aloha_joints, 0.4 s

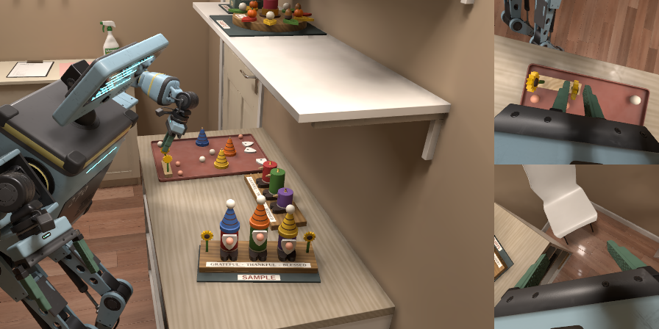R joints 151 101 -82 134 -93 98 -136, 367 -471 267, 55 -14 -82, -25 -97 0, 110. L joints 98 121 -78 133 -69 96 -139, 157 471 89, -38 -22 -90, -50 87 0, 26. Torso joints 372. Base. Camera 840 -1062 920, -20 86 -48, 97 25 5
[1.702, 2.117, -1.365, 2.318, -1.210, 1.681, -2.424, 0.23, 2.632, 1.765, -1.426, 2.342, -1.618, 1.712, -2.367, 1.00, 0.372, 0.000, 0.000, 0.000]

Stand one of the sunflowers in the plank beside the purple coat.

[1.691, 2.110, -1.398, 2.318, -1.238, 1.645, -2.428, 0.23, 2.632, 1.765, -1.427, 2.342, -1.618, 1.712, -2.367, 1.00, 0.372, 0.000, 0.000, 0.000]
